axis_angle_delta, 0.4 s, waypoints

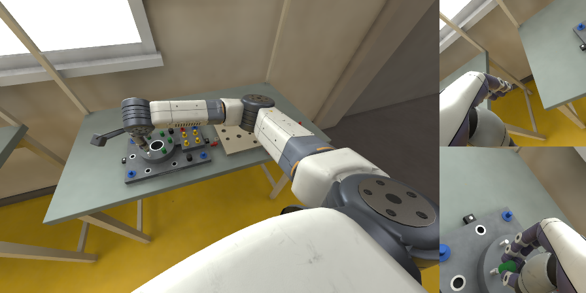R 567 42 110, 0 0 -100, 97 25 0, 7, tips 14 34 124, 24 56 125, 6 56 125, -10 43 56, -22 42 51. L 373 399 325, 0 0 -100, -100 0 0, 96, tips 15 12 123, 21 -106 124, 4 -106 125, -13 -107 122, -28 -104 102. Base. Head -28 50. Camera 117 -36 541, 56 -30 -77, -47 -88 0

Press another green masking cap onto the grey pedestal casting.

right position: 0.0 0.1 -1.8; rotation: 0.79 -0.60 0.16 0.1; gripper: 0.0; thumb: 0.2 1.9 -0.7; index: -0.2 -0.9 -0.4; middle: 0.0 -1.1 -0.5; ring: 0.0 0.0 0.0; little: 0.0 0.0 0.0
left position: 0.0 0.0 0.0
base: 0.0 0.0 0.0
head: 0.1 0.0
